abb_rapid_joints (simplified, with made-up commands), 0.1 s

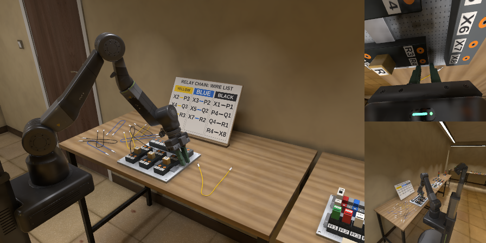R joints 29 52 94 -46 31 -77, 473 -375 27, -4 -41 -91, 100 -4 -2, 22. Torso joints 473. Base. Camera -372 -1022 677, 73 56 -39, 59 -80 -5
MoveAbsJ [28.9,52.4,94.5,-46.3,31.3,-77.1], v10, fine, tool0;
g_MoveTo 21.7;
Set_torso [472.7];
Set_base [0.0,0.0,0.0];

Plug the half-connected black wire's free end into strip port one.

MoveAbsJ [28.9,52.5,94.3,-46.2,31.3,-77.3], v10, fine, tool0;
g_MoveTo 0.0;
Set_base [0.0,-0.3,0.0];
